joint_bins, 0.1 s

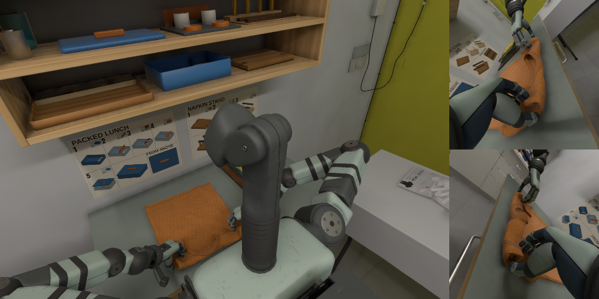R joints 131 71 30 142 22 6 -95, 342 -150 31, 7 13 -99, 46 88 14, 34, tips 12 16 104, 18 62 105, 3 62 105, -11 63 102. L joints 125 55 34 141 13 13 -86, 355 106 29, 6 -12 -99, -47 87 -14, 34, tips 13 -16 105, 18 -63 105, 4 -63 105, -11 -62 102. Torso joints 664. Base. Camera -167 189 800, 72 -42 -55, -53 -84 -6

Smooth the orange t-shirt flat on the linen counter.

129 128 128 128 129 128 129 107 128 128 128 128 128 128 128 128 128 128 128 128 129 128 128 128 128 128 128 107 128 128 128 128 128 128 128 128 128 128 128 128 128 128 128 128
